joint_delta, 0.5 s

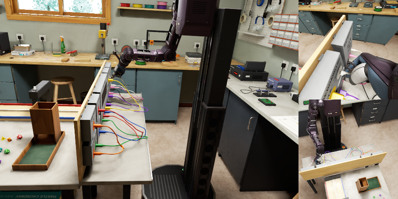R joints 4 17 -13 95 -9 -75 129, 477 -239 192, 58 27 -76, -8 -92 -38, 0, tips 13 32 104, 13 51 106, 6 38 53, -8 36 47, -19 35 43. Torso joints 930. Base. Camera 351 1173 611, -8 -92 -38, -100 7 6

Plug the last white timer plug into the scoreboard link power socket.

R497501501505501503499502t500498500i500502500m500500500r500499501l500500500 B500500500
